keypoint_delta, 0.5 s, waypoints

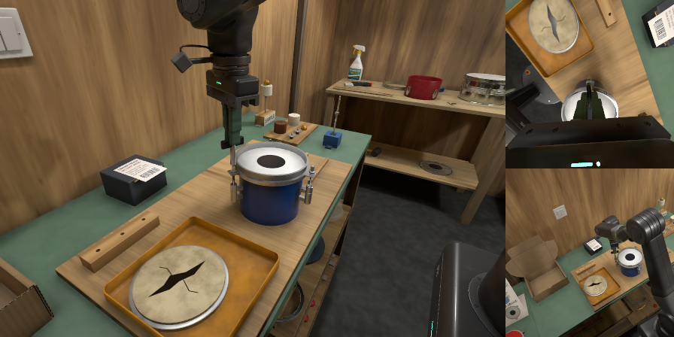R -36 208 491, 0 100 0, -57 0 82, 7. Base. Camera 1230, 1 49 87, 100 -2 0

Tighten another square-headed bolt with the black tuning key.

R500500500505499526496499474 B500500500
